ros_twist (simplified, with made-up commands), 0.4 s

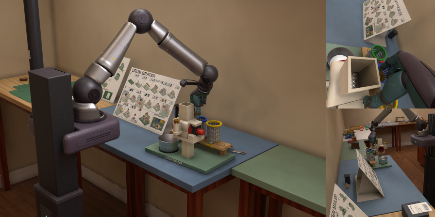R 547 -124 1092, 0 0 -100, 50 87 0, 48, tips 25 -5 122, 17 72 127, 6 44 74, -10 40 66, -22 39 59. Base. Camera -866 -1383 1759, 66 68 -32, 72 -69 0

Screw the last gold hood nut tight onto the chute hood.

twist: {linear: {x: 0.003, y: 0.003, z: -0.001}, angular: {x: 0.00, y: 0.00, z: 0.00}}
gripper: {position: 0.020}
thumb: {thumb_x: -0.022, thumb_y: 0.056, thumb_z: 0.001}
index: {index_x: -0.003, index_y: -0.001, index_z: -0.002}
middle: {middle_x: 0.000, middle_y: 0.000, middle_z: 0.000}
ring: {ring_x: 0.000, ring_y: 0.000, ring_z: 0.000}
little: {little_x: 0.000, little_y: 0.000, little_z: 0.000}
cmd_vel: {linear: {x: 0.001, y: 0.001}, angular: {z: 0.005}}
